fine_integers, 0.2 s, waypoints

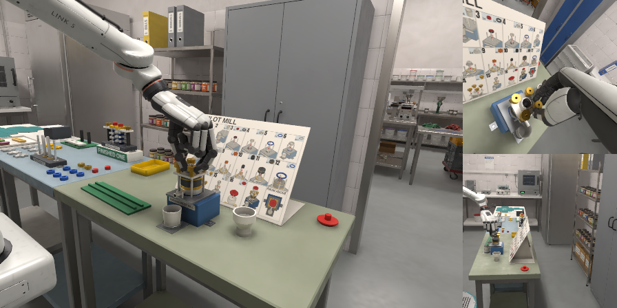R 497 -167 167, 1 0 -100, 51 -86 0, 14, tips 20 50 176, 34 85 178, 9 87 177, -14 58 91, -30 56 83. Base. Camera 3 -631 371, 80 55 -25, 57 -82 5
49677,-16680,16652,-30315,-8226,-173,1436,1955,5017,17622,3386,8463,17777,874,8704,17704,-1367,5752,9097,-2980,5599,8271,0,0,0

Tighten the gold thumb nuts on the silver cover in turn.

49683,-16683,16703,-30971,-5516,-28,0,2696,9180,15724,3009,6412,17017,802,6917,16939,-1417,5750,8714,-2880,5648,7876,-1,-7,-2
